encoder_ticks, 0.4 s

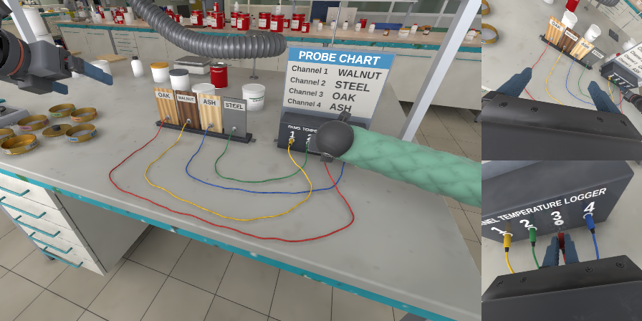R joints 78 35 -82 115 -148 87 81, 819 -40 955, 76 -4 -65, -5 -100 0, 12. L joints -7 71 51 142 74 -90 -128, 511 507 1214, 81 2 -59, 18 -96 22, 110. Torso joints 602. Camera 143 31 1376, 77 25 -59, 31 -95 0
2934,2441,1112,3358,363,3040,2974,12,1969,2857,2624,3659,2892,1021,590,110,602

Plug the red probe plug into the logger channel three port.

2933,2439,1113,3351,362,3035,2970,0,1968,2856,2625,3659,2892,1021,590,110,602
